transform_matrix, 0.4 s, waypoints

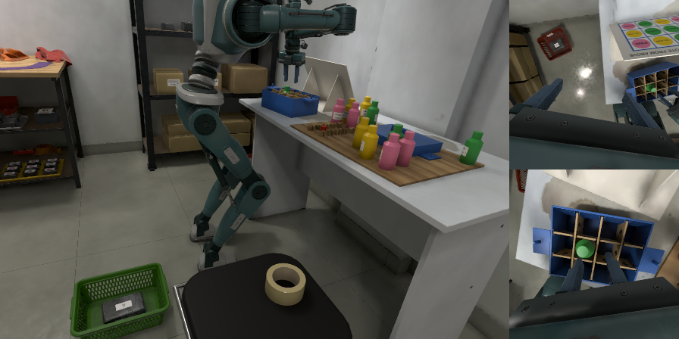R 348 31 896, 14 13 -98, 63 -78 -1, 40. L 482 352 1108, 1 -1 -100, -26 -97 0, 110. Base. Camera -321 -1284 1119, 33 84 -43, 94 -34 7
right matrix: 0.765 0.629 0.143 0.348 0.615 -0.778 0.128 0.031 0.192 -0.010 -0.981 0.896; gripper: 0.040
left matrix: 0.967 -0.256 0.013 0.482 -0.256 -0.967 -0.005 0.352 0.013 0.002 -1.000 1.108; gripper: 0.110
base: 0.000 0.000 0.000

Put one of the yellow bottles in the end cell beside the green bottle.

right matrix: 0.961 0.246 0.125 0.358 0.243 -0.969 0.040 -0.135 0.131 -0.008 -0.991 0.904; gripper: 0.044
left matrix: 0.967 -0.256 0.012 0.482 -0.256 -0.967 -0.004 0.351 0.013 0.001 -1.000 1.108
